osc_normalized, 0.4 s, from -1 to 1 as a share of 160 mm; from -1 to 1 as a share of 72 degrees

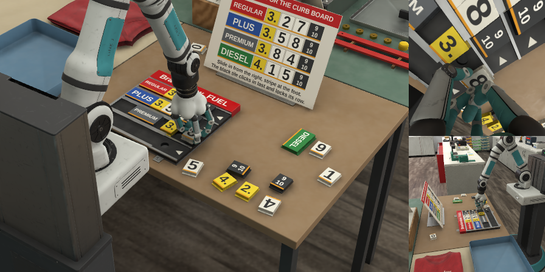R 452 -41 44, 8 -4 -100, -5 -100 4, 43, tips 0 -27 146, -20 7 93, 17 26 148, -18 25 148, 13 4 121. Base. Camera -823 -895 1280, 65 42 -63, 54 -84 0

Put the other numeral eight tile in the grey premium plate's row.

[-0.002, 0.027, -0.054, -0.002, -0.003, 0.004, 0.64, 0.000, 0.000, 0.000, 0.000, 0.000, 0.000, 0.000, 0.000, 0.000, 0.000, 0.000, 0.000, 0.000, 0.000, 0.000, 0.000, 0.000, 0.000]
